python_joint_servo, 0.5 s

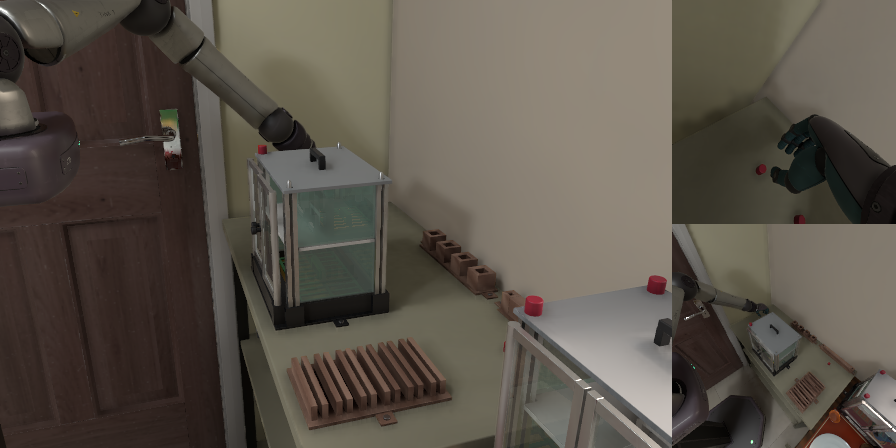R joints -52 81 -30 62 -31 0 73, 660 394 84, 16 4 -99, 95 25 17, 28, tips 15 25 124, 21 68 126, 4 69 126, -13 69 122, -28 71 109. Torso joints 840. Base. Camera 282 -883 506, 27 90 -35, 96 -30 -1
arm.servo_j([-0.905, 1.412, -0.516, 1.080, -0.543, 0.003, 1.281])
arm.gripper.move(0.028)
arm.move_thumb(0.015, 0.025, 0.124)
arm.move_index(0.021, 0.068, 0.126)
arm.move_middle(0.004, 0.069, 0.126)
arm.move_ring(-0.013, 0.069, 0.122)
arm.move_little(-0.028, 0.071, 0.109)
torso.move(0.840)
base.move(0.000, 0.000, 0.000)

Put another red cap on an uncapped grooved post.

arm.servo_j([-0.912, 1.524, -0.564, 0.993, -0.493, -0.008, 1.309])
arm.gripper.move(0.029)
arm.move_index(0.021, 0.069, 0.126)
arm.move_little(-0.027, 0.071, 0.109)
